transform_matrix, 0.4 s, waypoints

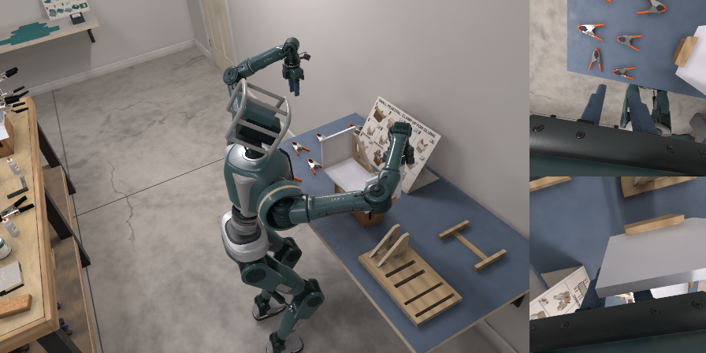R 540 -148 1044, 0 1 -100, -99 -13 0, 31. L 330 360 1222, -1 0 -100, 11 -99 0, 34. Base. Camera -229 -1200 2163, 17 74 -65, 94 -32 -12
right matrix: 0.131 -0.991 -0.002 0.540 -0.991 -0.131 0.011 -0.148 -0.011 0.000 -1.000 1.044; gripper: 0.031
left matrix: 0.993 0.115 -0.009 0.330 0.115 -0.993 -0.002 0.360 -0.010 0.001 -1.000 1.222; gripper: 0.034
base: 0.000 0.000 0.000

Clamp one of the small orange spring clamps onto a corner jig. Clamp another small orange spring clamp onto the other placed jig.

right matrix: 0.130 -0.991 -0.002 0.540 -0.991 -0.130 0.010 -0.148 -0.010 0.001 -1.000 1.059
left matrix: 0.976 0.218 -0.021 0.343 0.218 -0.976 -0.004 0.357 -0.022 -0.001 -1.000 1.204; gripper: 0.074
